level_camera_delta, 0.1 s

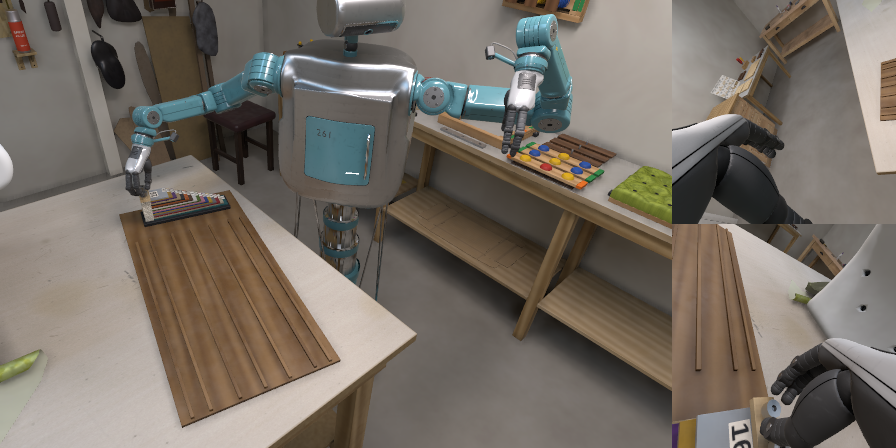R -557 802 1234, 0 100 1, -29 1 -96, 25, tips 15 27 124, 24 67 125, 6 67 125. L 396 426 931, 0 100 0, 23 0 97, 96, tips 15 12 123, 21 -106 124, 4 -106 125. Base. Camera 937, 3 59 81, 100 -5 0

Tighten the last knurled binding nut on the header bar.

R500500499500445500500t500500500i500500500m500500500 L500500500500500500500
